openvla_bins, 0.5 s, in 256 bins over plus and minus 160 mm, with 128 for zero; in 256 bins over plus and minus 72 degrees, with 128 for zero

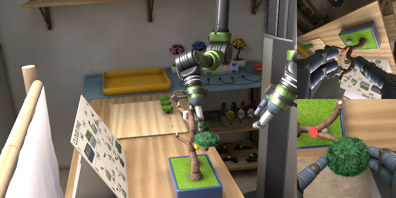R 182 92 1331, 14 93 34, -9 -33 94, 63, tips 0 -39 145, 12 41 147, -12 42 147. L 317 57 1036, -25 54 80, -48 65 -59, 26, tips 0 22 145, 12 -21 147, -12 -21 146. Base. Camera 734, -6 -94 -34

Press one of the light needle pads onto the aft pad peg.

127 118 124 128 128 128 153 128 122 128 128 132 128 128 131 128 128 128 128 128 128 128 51 128 128 128 128 128 128 128 128 128 128 128 128
